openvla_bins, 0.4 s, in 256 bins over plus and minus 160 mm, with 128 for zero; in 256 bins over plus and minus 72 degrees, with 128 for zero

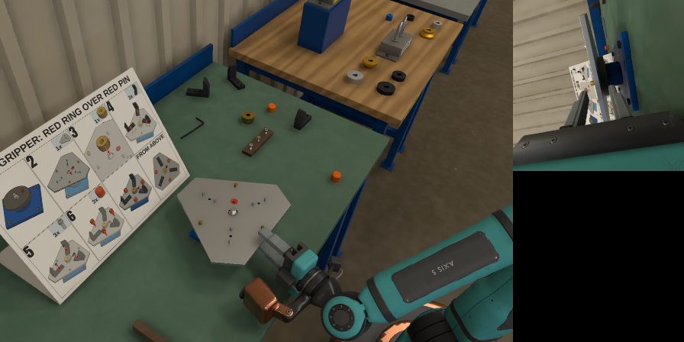R 16 145 929, -69 -56 45, -9 68 72, 36. Base. Camera 832, 8 -69 -72

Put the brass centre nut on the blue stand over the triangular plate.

188 80 126 118 139 125 140 128 128 128
